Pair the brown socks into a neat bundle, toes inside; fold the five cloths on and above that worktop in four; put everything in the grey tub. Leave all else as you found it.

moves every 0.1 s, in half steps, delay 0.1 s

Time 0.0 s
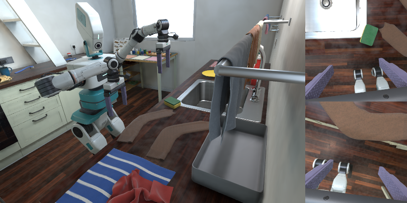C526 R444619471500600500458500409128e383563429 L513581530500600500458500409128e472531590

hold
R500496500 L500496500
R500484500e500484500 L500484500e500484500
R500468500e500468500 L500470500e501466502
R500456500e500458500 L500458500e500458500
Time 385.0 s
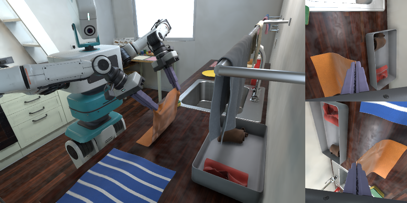C526 R499585404564574522427550546002e392532349 L526585448537586466574450455002e515518545

R527532484 L525532485
R526534482 L527534484
R526534482 L527536484
R524534483 L525534485
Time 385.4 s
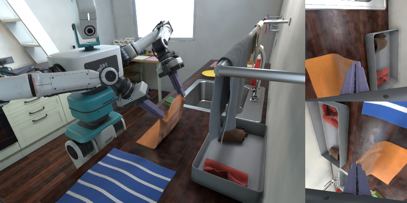C526 R504591401564573523426550545002e396536349 L531591445537586466574450455002e517521541

R521534486e517506502 L521532486
R514530492e513506501 L514530492
R505522496e508508500 L505526496
R488520508 L488520508
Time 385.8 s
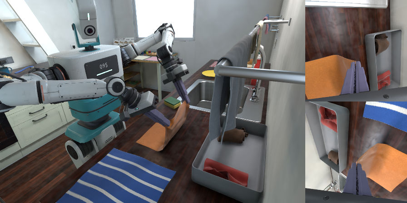C526 R509600398564573523426550545002e399539349 L536600442537586466574450455002e520525538

R474516518 L472516518
R465514522 L465514522
R463514523 L465514522
R465516522 L465514522e496498509
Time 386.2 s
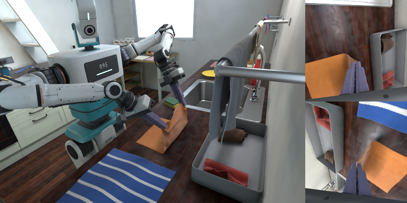C526 R504603401564573523427551545002e397540348 L531604445537586465574450455002e520526540

R466516520 L467514522e496496509
R466516520 L466514520
R468516521 L468516519
R468518521 L468520519
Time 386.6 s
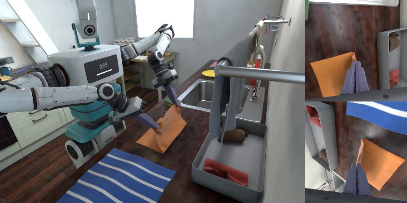C526 R497607405564573523427551545002e393542347 L524607450537586465574450455002e519526541

R470522521 L470520519
R472522518e493508498 L472522518
R471524516e494508500 L472524518
R475524515 L475524515
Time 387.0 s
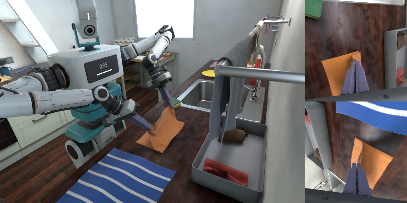C526 R490611409564573523427551545002e391545347 L517612454537586465574450455002e520528542

R479524514 L479522514
R482518511 L482520509
R488514508 L489514505
R493508504 L495508504
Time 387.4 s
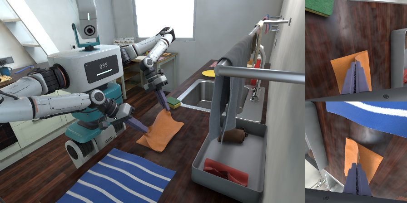C526 R485616412564573523427551545002e390548346 L512617457537586465574450455002e521530541

hold
R500500500
hold
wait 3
R498506501 L499506502499502504500
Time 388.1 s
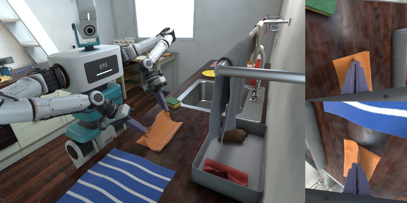C526 R484617413564573523426550545002e389549346 L511618457537586466574450455002e522531540

R497512503 L495512505500502508500e498506517
R495520504 L490520509499504513500e496510524
R491526505 L488526510498506517500e497530536
R489526505 L488528510499506519500e499542540
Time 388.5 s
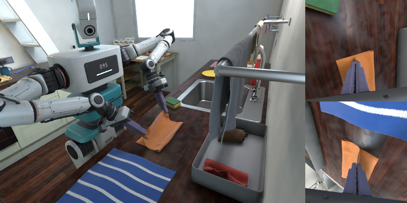C526 R483620413564573523426551545002e390551346 L510621458530589464577456454002e521532544

R489526505501500502500 L486528510500504516500
R487526506501500504500 L484528511504502513500
R486524508503500503500 L486526510505500511500
R488520508503500503500 L488522508504500507500
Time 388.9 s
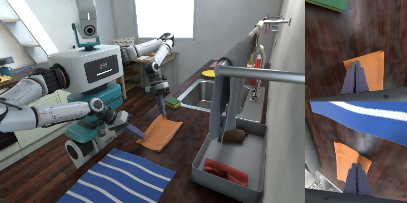C526 R481626415563574523426549546002e389554346 L507627461518592465580466452002e521539550

R491512505501500504516 L491514507504500505516
R495506504 L497506503
hold
R500500500
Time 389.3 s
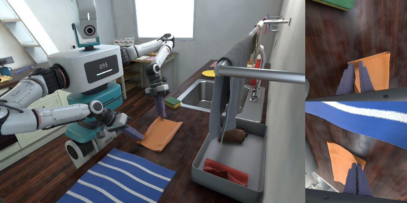C526 R479629416562575524425547546002e389556346 L505630462515593467582469451018e521540549

hold
L500500500
hold
R498496499502500501500 L498496501
R495492497503500503500 L497492503503500503500
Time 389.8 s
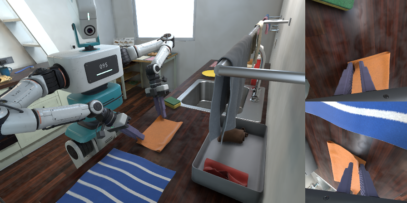C526 R479628416562575524425547546018e389556346 L505630462515593467582469451018e521540549

R492488494504500507500 L497486505504500505500
R490484492505500509500 L497482505504500507500
R488482493505500509500e490466501 L498480507504500507500
R488482493507500511500e488468501 L496480507505500509500
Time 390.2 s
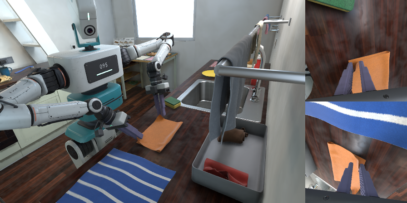C526 R477625414558577527422541548018e387552346 L505626463511594469583474450018e521538550

R490482492507500511500e488478503 L495478505507500509500
R490484494507500509500e488478501 L495480505506500507500
R490486494504500507500e490482501 L497484505504502505500
R493488498504500505500 L499490502501502504500
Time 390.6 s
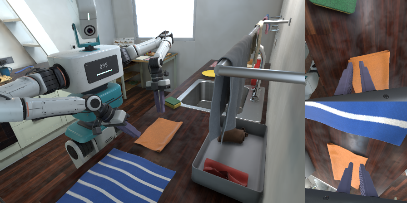C526 R474621413552580531420534550018e384546346 L504622464505596473584481449018e520536552

L498496501501500504500
L500498500
hold
R500500500
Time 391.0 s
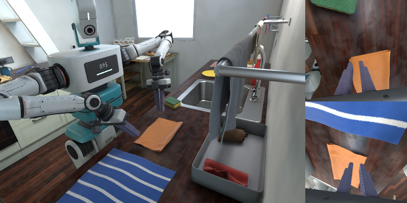C526 R474620413551580531419531550018e383545346 L504621464503596473584483449018e519536552

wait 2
R501494487502504501503 L501496489504500499503
R501486473505510503506 L504490476511498501506
R502480462509516504500 L505486465517498502500
R500476456513520503510 L505484457519500503510
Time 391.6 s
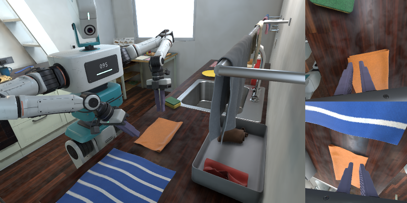C526 R474619411551580531420530552018e381545346 L504620463503597475584484449018e521533547

R499476452513524503500 L503484449521498502500
R499478451515526502503 L502486446523498502503e498474388
R499486452516524500500 L501492442519500503500e492482396
R497492459518518497500 L499496438513500503500
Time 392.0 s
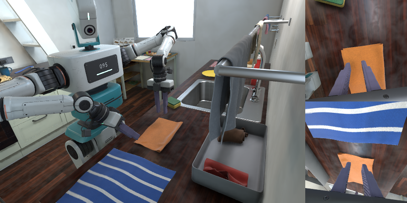C526 R474614400555578530431522569031e371547347 L505616451501600494585496448031e522527525

R494494464519512493500 L499500436
R492494465520510490500 L498504434
R493496467522508488500 L498506434
R493496469522508488504 L496506433500500500503
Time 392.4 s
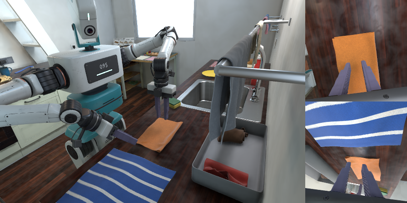C526 R473612391562571535440513579031e360551349 L505616437500600500585500448031e520528507

R494496471520508488500 L496508433
R496496476519508486505 L496510433
R498494484519508486500 L496510435
R499494488520506488500 L495512435
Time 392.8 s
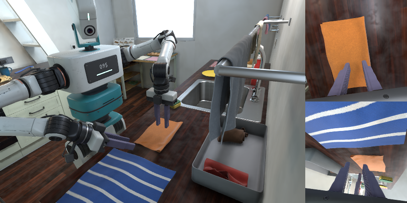C526 R472611385570558541446506584036e351555352 L504618422499600501585501448034e517531493

R500496494512504492500 L495516437
L496520439
R501500502502500499500 L497524445
L497526451
